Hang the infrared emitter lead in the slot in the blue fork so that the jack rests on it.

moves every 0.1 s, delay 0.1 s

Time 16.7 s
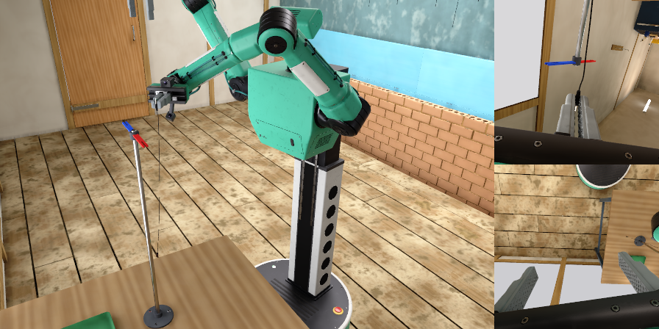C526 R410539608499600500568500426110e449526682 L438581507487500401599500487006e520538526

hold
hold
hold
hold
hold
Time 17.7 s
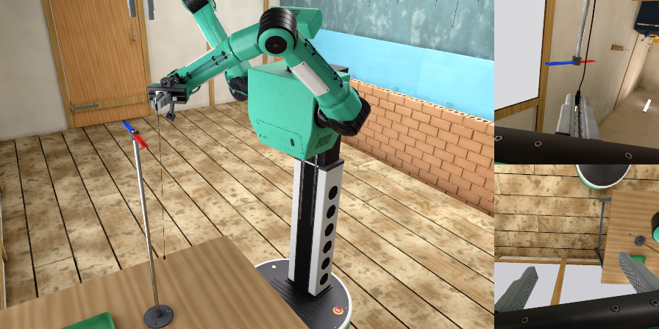C526 R410539608499600500568500426110e449526682 L438581507487500401599500487006e520538526

hold
hold
hold
hold
hold
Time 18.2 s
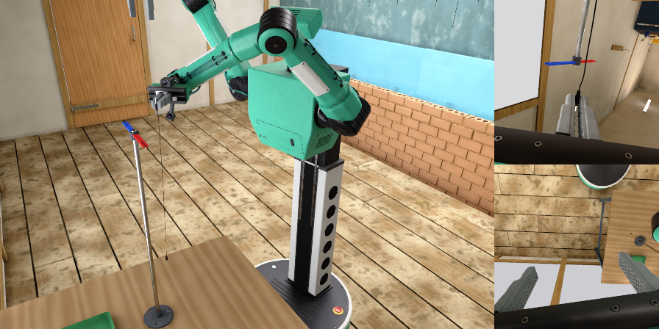C526 R410539608499600500568500426110e449526682 L438581507487500401599500487006e520538526

hold
hold
hold
hold
hold
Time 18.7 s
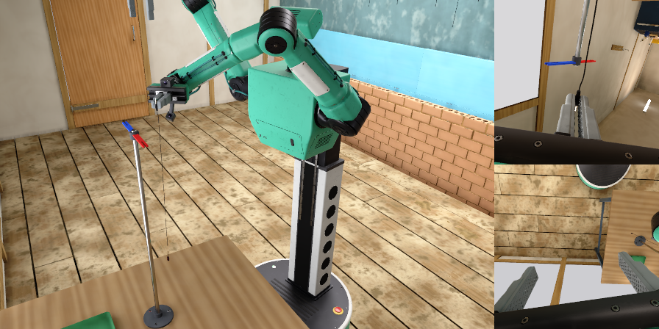C526 R410539608499600500568500426110e449526682 L438581507487500401599500487006e520538526

hold
hold
hold
hold
hold
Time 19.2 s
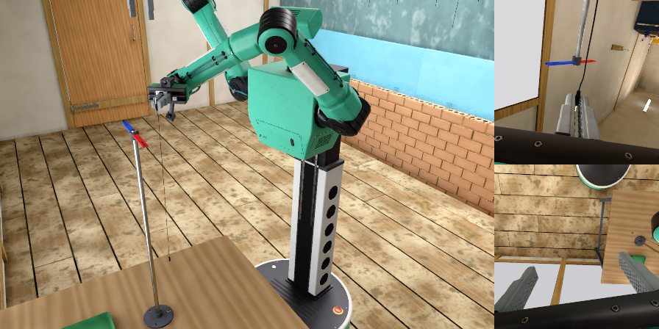C526 R410539608499600500568500426110e449526682 L438581507487500401599500487006e520538526

hold
hold
hold
hold
hold
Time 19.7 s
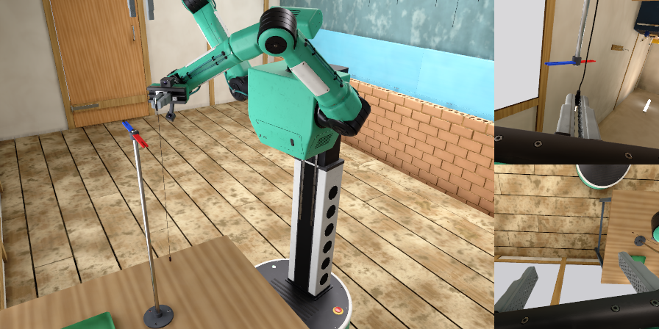C526 R410539608499600500568500426110e449526682 L438581507487500401599500487006e520538526

hold
hold
hold
hold
hold
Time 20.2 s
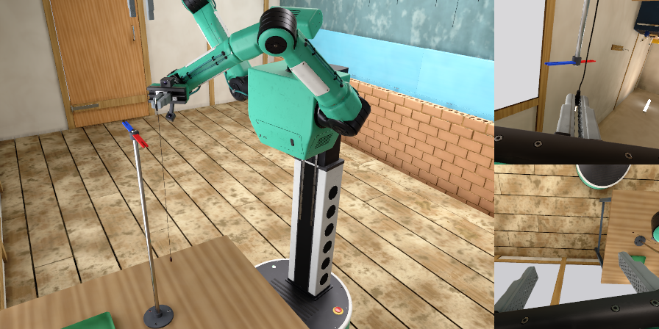C526 R410539608499600500568500426110e449526682 L438581507487500401599500487006e520538526

hold
L495499499
L487499497
L477500494
L471500491
L468500488
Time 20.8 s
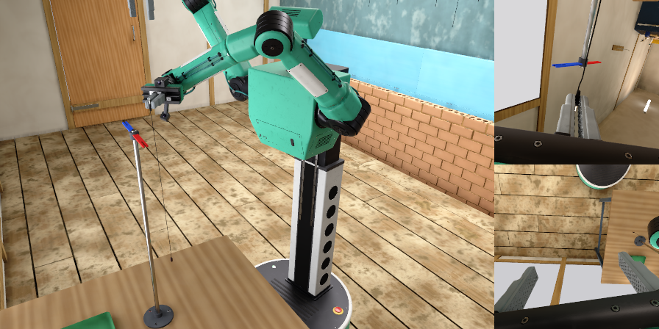C526 R410538608499600500568500426110e449526682 L433580506487500401599500487006e517540527

L468499485
L475499482
L485499482
L496499485
L502499490
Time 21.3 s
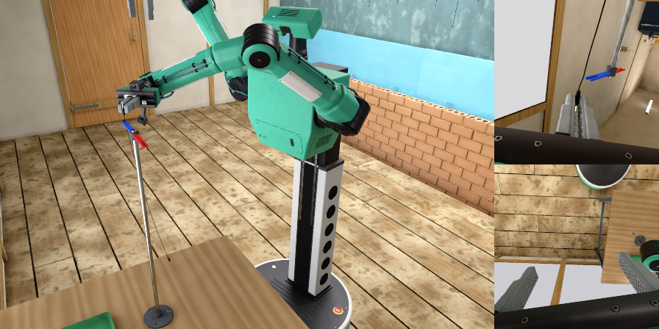C526 R409539608500600500568500426110e449526682 L418581498487500401599500487006e509548528

hold
L502499499
hold
hold
hold
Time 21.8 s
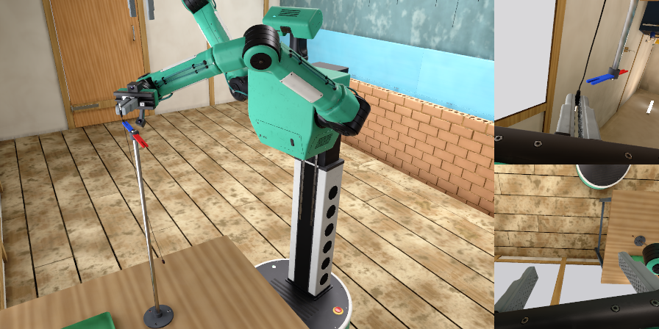C526 R410538608499600500568500426110e449526682 L418581495487500401599500487006e510548527

hold
hold
hold
hold
hold
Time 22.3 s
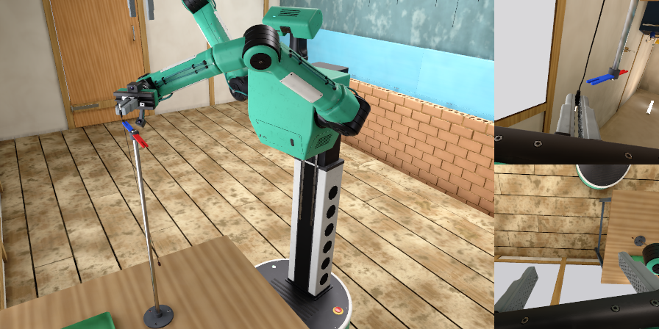C526 R410539608499600500568500426110e449526682 L418581495487500401599500487006e510548527

hold
hold
L505498495
L508497490
L509497487
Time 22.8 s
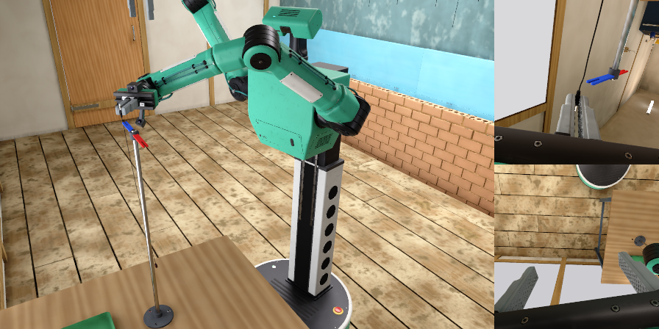C526 R410539608499600500568500426110e449526682 L418581495487500401599500487006e510548527

L509499487
L508500489
L508499490
L508499491
L507500491
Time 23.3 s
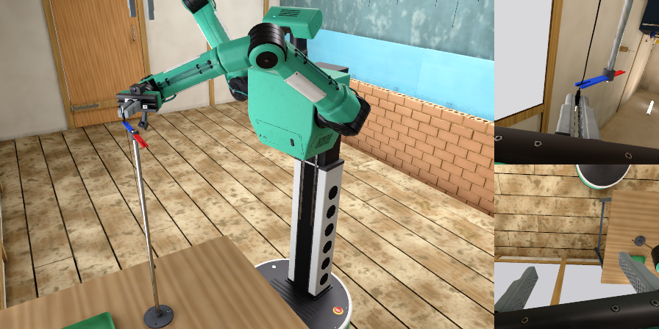C526 R410539608499600500568500426110e449526682 L421580488487500401599500487006e513546523

L506501493
L505502495
L503503498
L502502500
L502501501
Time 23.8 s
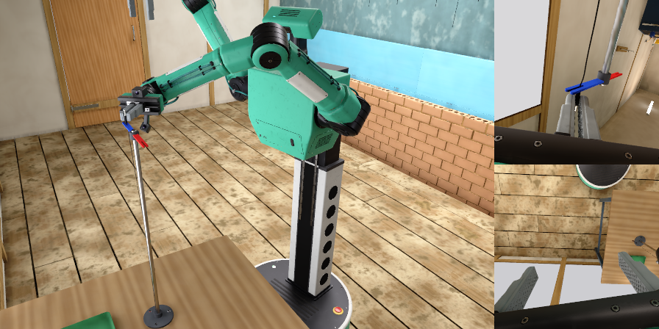C526 R410539608499600500568500426110e449526682 L423581485487500401599500487006e515546520

hold
hold
hold
hold
hold
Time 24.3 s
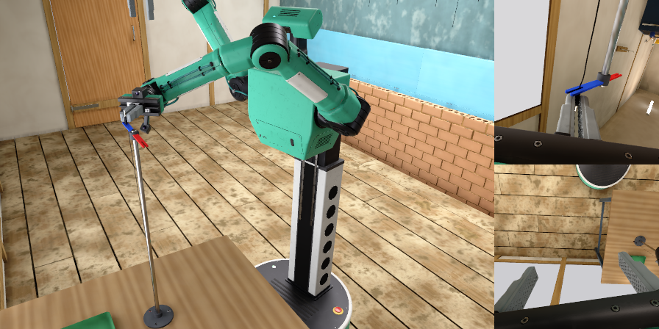C526 R410539608499600500568500426110e449526682 L423582486487500401599500487006e515546520

hold
hold
hold
hold
hold
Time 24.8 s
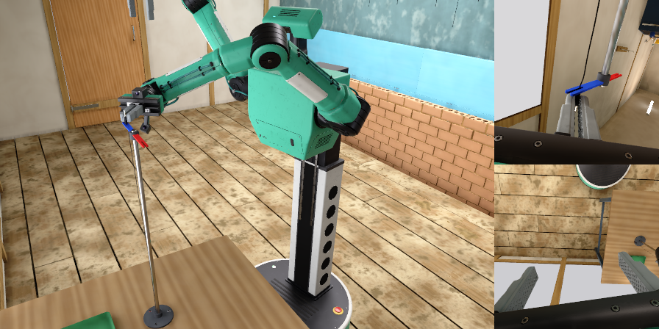C526 R410539608499600500568500426110e449526682 L423582486487500401599500487006e515546520

hold
hold
hold
hold
hold
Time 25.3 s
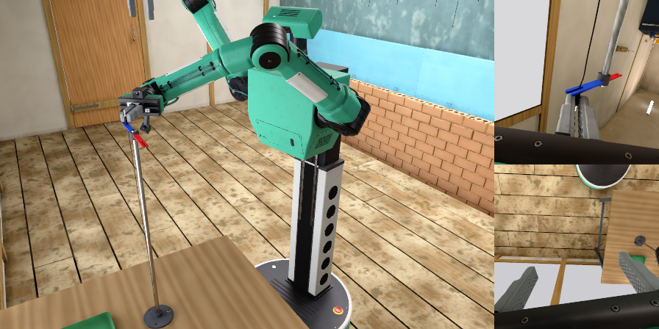C526 R410539608499600500568500426110e449526682 L423582486487500401599500487006e515546520

hold
hold
hold
hold
hold
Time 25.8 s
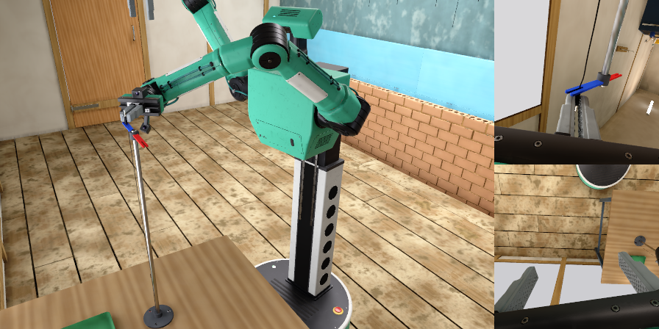C526 R410539608499600500568500426110e449526682 L423582486487500401599500487006e515546520

hold
hold
L503499500500500500522
hold
hold
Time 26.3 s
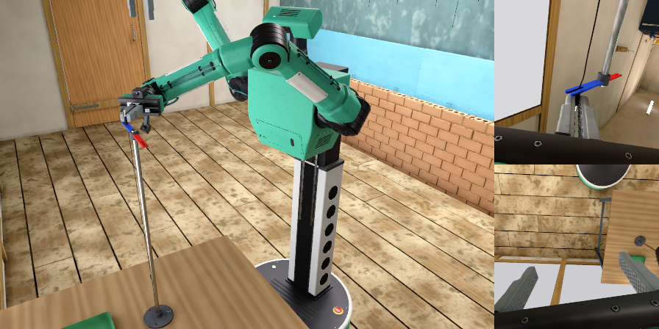C526 R410539608499600500568500426110e449526682 L423582486487500401599500487010e515546520

hold
L502499502500500500540
L503498508500500500540
L504497516500500500540
L506495524500500501540
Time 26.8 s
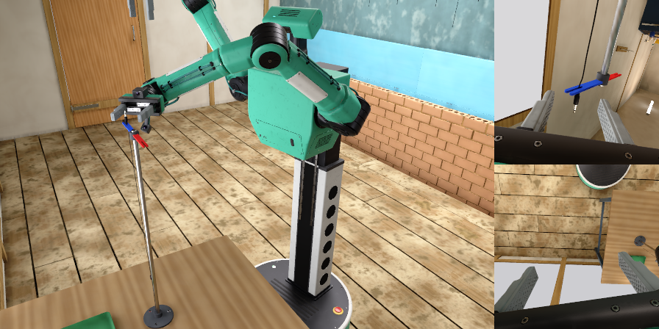C526 R410539608499600500568500426110e449526682 L424582487487500401599499487068e515546521

L507494531500500501522
L507493537
L506494536
L506495528
L505497518
